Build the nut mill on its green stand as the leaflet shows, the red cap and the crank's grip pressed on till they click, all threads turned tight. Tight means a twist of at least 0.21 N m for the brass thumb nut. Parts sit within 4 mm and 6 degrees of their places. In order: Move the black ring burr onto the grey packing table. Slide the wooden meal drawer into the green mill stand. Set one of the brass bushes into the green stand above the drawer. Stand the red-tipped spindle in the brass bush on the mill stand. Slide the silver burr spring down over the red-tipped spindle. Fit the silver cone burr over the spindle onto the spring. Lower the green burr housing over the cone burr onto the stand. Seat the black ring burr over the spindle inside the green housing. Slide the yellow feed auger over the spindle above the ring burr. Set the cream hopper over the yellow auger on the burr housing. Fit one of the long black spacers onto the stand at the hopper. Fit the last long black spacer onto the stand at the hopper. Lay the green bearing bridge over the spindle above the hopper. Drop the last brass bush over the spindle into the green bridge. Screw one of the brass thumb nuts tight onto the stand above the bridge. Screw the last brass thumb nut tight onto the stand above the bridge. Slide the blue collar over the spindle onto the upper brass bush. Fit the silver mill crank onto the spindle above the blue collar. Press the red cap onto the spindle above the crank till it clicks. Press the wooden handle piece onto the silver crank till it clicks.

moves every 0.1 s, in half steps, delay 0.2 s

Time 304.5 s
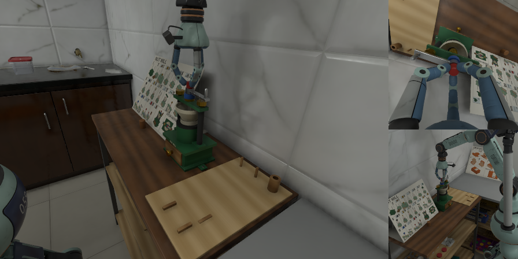C528 R497535395500600500460500592016t500486646i514508647m485508646e431439350

Ri483491490
Rt500513494i481490489m519490490
R500492500t500514493i480490488m520490489
R500488500
R500490500
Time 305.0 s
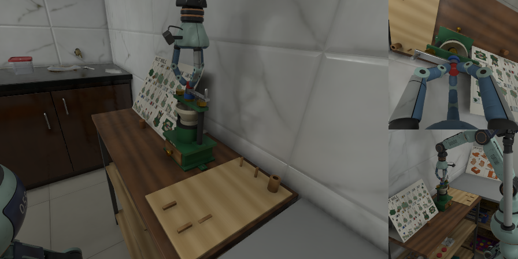C528 R497535395500600500460500592016t500486646i514508647m485508646e431439350

hold
R500498500
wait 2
R498504500
R498512500t500510495i484492492m516493492
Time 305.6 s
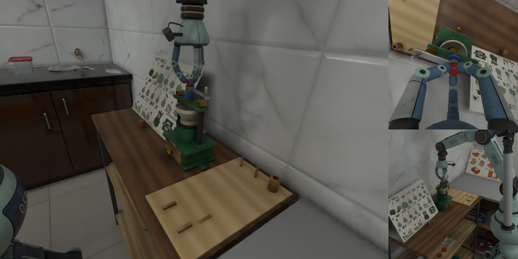C528 R498533395500600500460500592016t500486646i514508647m485508646e431439350

R500510500t500504499i494497498m506497498
Rt500499500i501500500m499500500
Rt500497500i502501500m497501500
Rt500495499i504502499m496502499
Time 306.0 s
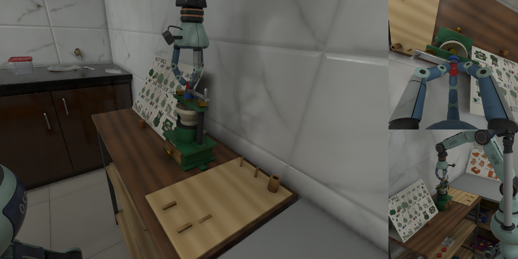C528 R497535395500600500460500592018t500485647i515508647m484509647e431439350

Rt500491499i507504499m493504499
Rt500493500i505504500m496503500
Ri503502500
hold
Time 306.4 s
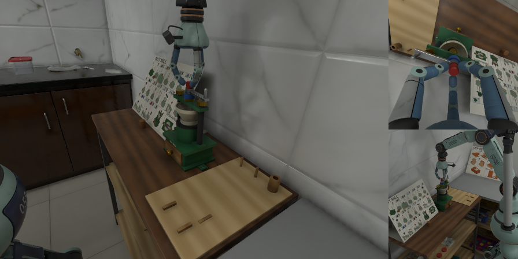C528 R497535395500600500460500592033t500476646i521512646m478512646e431439350

hold
R500482500
R495464503500498500500t500497500i503502500m498501500
R480460519500494500500
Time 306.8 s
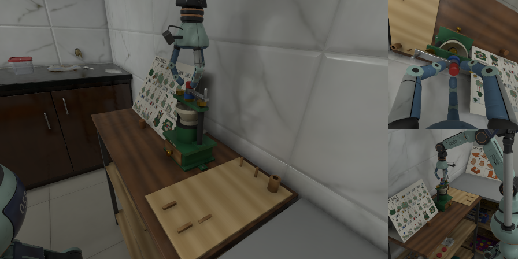C528 R497534395500600500460500592034t500475646i522512646m478513647e431439350

R460470537500490500500
R442488556500486500500
R428512567500484500500
R428542567500484502500
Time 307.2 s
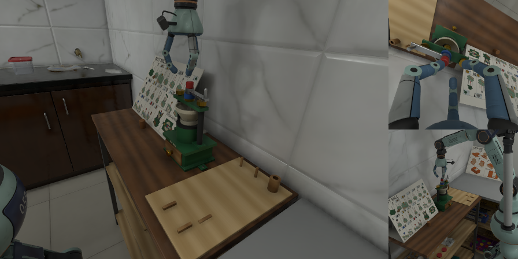C528 R488528404500600500452500588040t500473646i524514646m476514647e426436351

R435564563500484502500
R440576560500484500500
R440576558502484500500
R438576557502486500500
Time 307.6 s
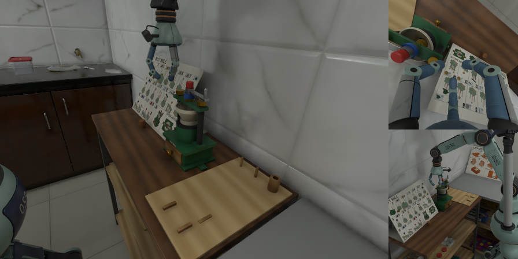C528 R475540416500600499443501582040t500473646i524514646m476514647e424439358

R440576558502486500500
R440574558502486500500
R438576557500486500500
R438576557500484500500
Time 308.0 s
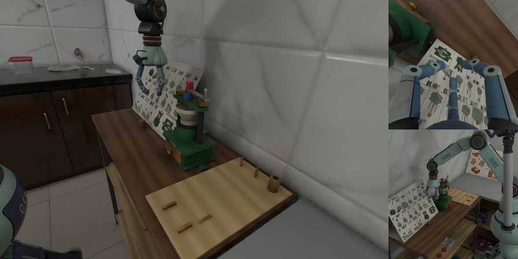C528 R462556429500600499434500575040t500473646i524514646m476514647e424445369

R440574556502484500500
R447572551502488500500
R455570542502490500500
R473558525
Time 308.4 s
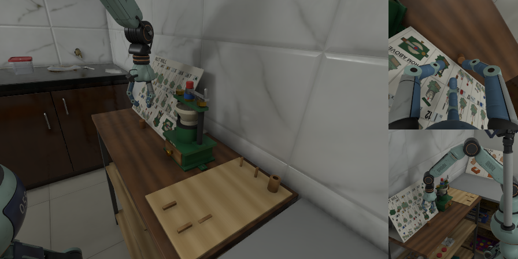C528 R450573441500600499427501568040t500473646i524514646m476514647e423454381

R492540509502498500500
R500520500
hold
hold
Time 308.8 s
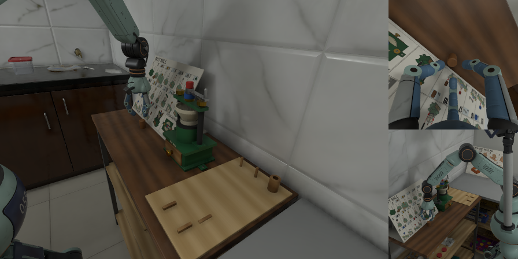C528 R446582445500600500425500566040t500472646i524514646m476514647e423460386

hold
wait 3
R500510500
R502522500
R502532500
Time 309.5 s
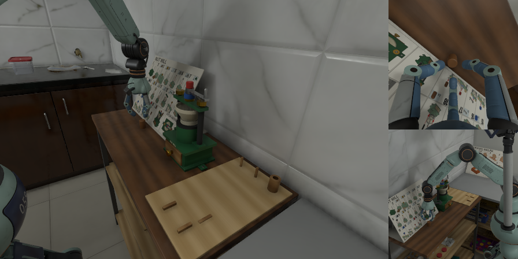C528 R446583445500600500425500566040t500473646i524514646m476514647e423460386

R502534500
R500530498
R500522500t500504500i496498500m504498500
hold
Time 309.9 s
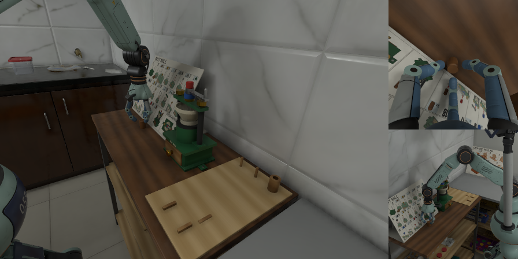C528 R446589445500600500425500566040t500473646i524514646m476514647e424464389

Rt500504500i496498500m504498500
R500500500t500504500i496497500m504498500
Rt500504500i496497500m504498500
Rt500504500i496497500m504498500
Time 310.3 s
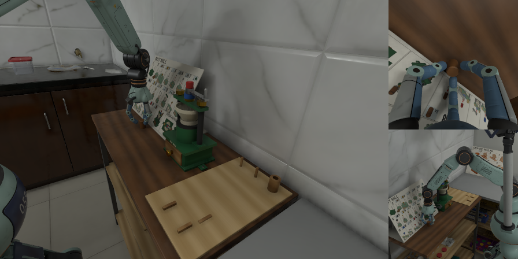C528 R446591445500600500425500566030t500478646i520512647m480511647e425465389

Rt500504500i496498500m504497500
Rt500499500i495498500m500499500
Rt500504498i493496497m507496497
Rt500511495i487492492m514492492
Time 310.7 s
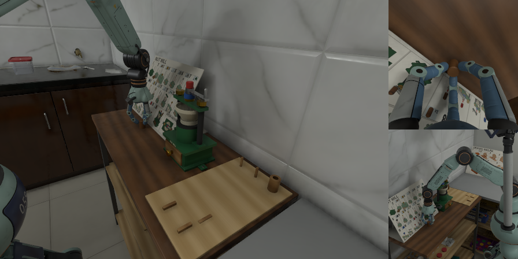C528 R446591445500600500425500566024t500480647i517510647m483510647e425465389

Rt500516492i483490488m520490488
Rt500515493i483490490m519490489
Rm518490490
hold
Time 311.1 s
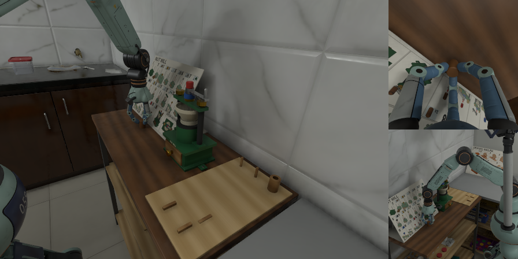C528 R446591445500600500425500566020t500481646i515509646m484509646e425465389

hold
R502484498
R505464495
R518444481500504500500
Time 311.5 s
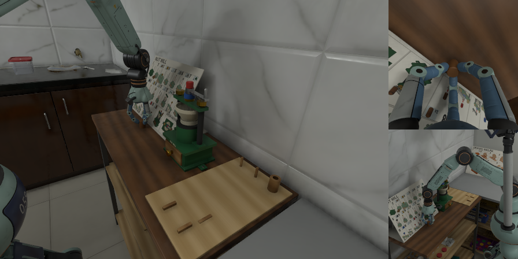C528 R447590445500600500425500566020t500482646i515509646m484509646e425464389

R533432468500508500500
R545422458500510500500
R550420451498512500500
R553420449498512500500
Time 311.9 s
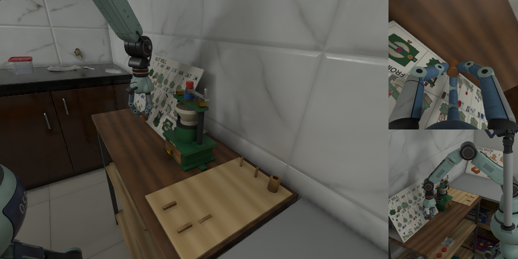C528 R453575438500600501428500569020t500482646i515509646m484509646e425454380

R553420449500512500500
R553420449500512500500
R555420449498512500500
R552420451498512502500
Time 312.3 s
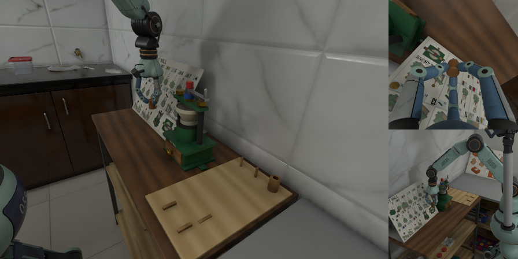C528 R464558427500600501435500576020t500482646i515509646m484509646e425445368

R552420451500512502500i484490490m517489490
R553420449500512500500
R553420449498512500500
R553422449498512500500
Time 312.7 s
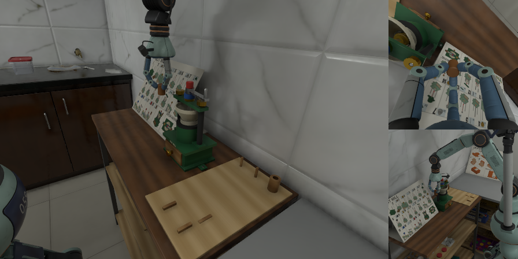C528 R475540416499600501442499581020t500481646i515508646m484509646e424438357

R555426449498512500500
R560438442498514500500
R568454436500516500500
R573474429500518500500
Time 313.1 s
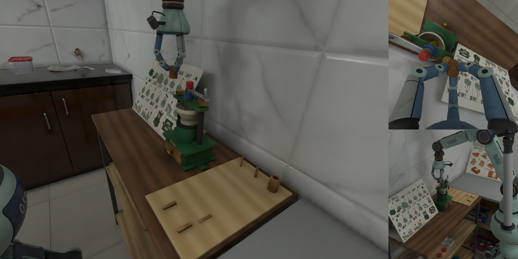C528 R488524404499600500450500587020t500481646i515508646m484509646e425436350

R575492427498518500500
R573502431498516498500
R565506439500514498500
R548506454500512500500
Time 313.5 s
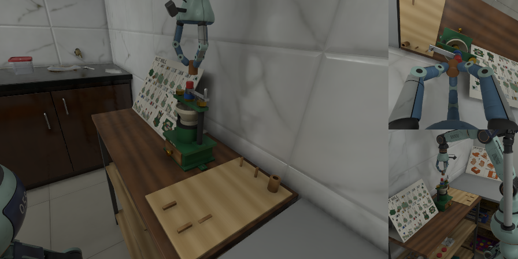C528 R503521388499600500462500592020t500481646i515508646m484509646e430437346

R530504471498508500500
R513504486
hold
hold
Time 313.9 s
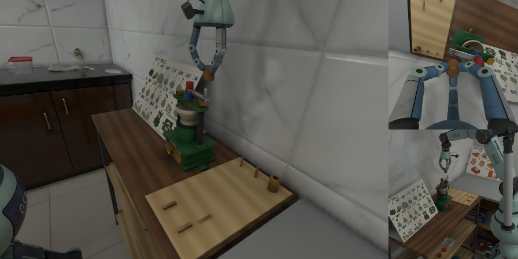C528 R511522381499600500468500595020t500481646i515508646m484509646e435439345

Ri485489491m517488490
hold
hold
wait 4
R496504497
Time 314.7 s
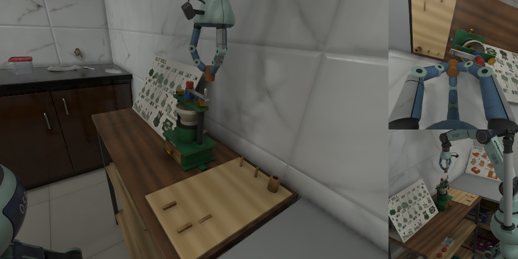C528 R510522381500600500468500595020t500481646i515508646m484509646e434439345

R495508495500500498500
R493508493498500498500
R493508493
R495508495
R495508493498500498500
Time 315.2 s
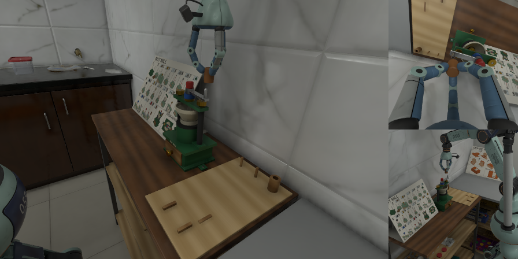C528 R509524380501600499468501595020t500481646i515508646m484509646e433438344

R493506493
R495506495
R498508498
R500508500
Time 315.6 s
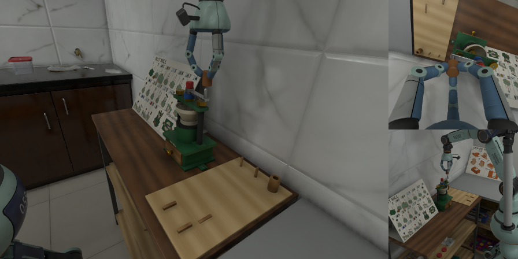C528 R508525378502600498467502595020t500481646i515508646m484509646e432437344

R500506500
R500504500
R500504500
R500506500
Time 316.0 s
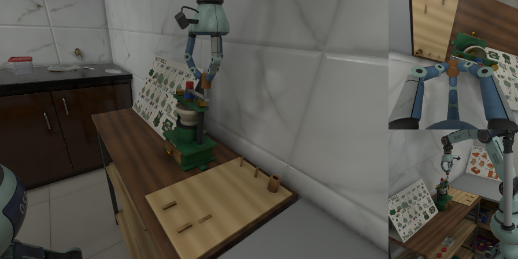C528 R508527378502600498468502595020t500481646i515508646m484509646e432437344

R500508500
R500510500
R500510500
R500506500
